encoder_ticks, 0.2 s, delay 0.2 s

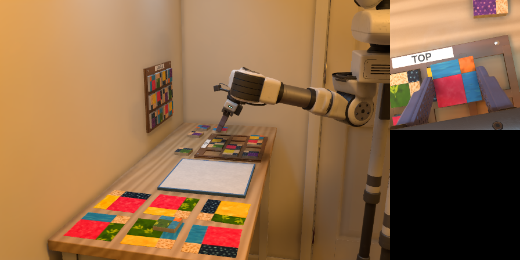R joints -32 104 88 120 103 85 -91, 702 -199 868, 43 1 -90, 3 -100 0, 55. Torso joints 526. Base. Camera 414 1336 1283, 24 -93 -26, -97 -24 -1
1682,3228,3049,3413,3219,3014,1009,55,526,0,0,2048

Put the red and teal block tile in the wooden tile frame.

1671,3247,3065,3390,3178,3123,728,45,526,0,0,2048
